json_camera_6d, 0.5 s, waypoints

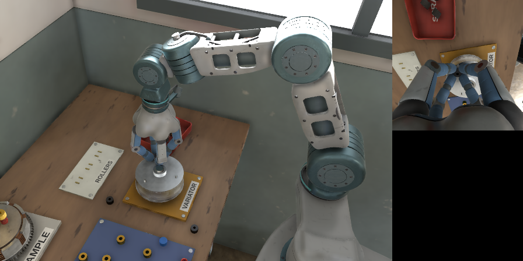R -98 59 911, -5 72 69, 29 67 -68, 15, tips 0 -17 158, 17 0 158, 0 17 158, -18 0 158. Camera 764, 5 -72 -69
{"arm": {"position": [-0.098, 0.059, 0.911], "rotation": [0.954, -0.167, 0.248, 0.295, 0.669, -0.682], "gripper": 0.015, "thumb": [0.000, -0.017, 0.158], "index": [0.017, 0.000, 0.158], "middle": [0.000, 0.017, 0.158], "ring": [-0.018, 0.000, 0.158]}}

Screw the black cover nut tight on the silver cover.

{"arm": {"position": [-0.098, 0.060, 0.912], "rotation": [0.793, 0.450, -0.411, -0.607, 0.524, -0.597], "gripper": 0.000, "thumb": [0.000, -0.004, 0.150], "index": [-0.003, 0.000, 0.146], "middle": [0.000, -0.002, 0.146], "ring": [0.002, 0.000, 0.146]}}
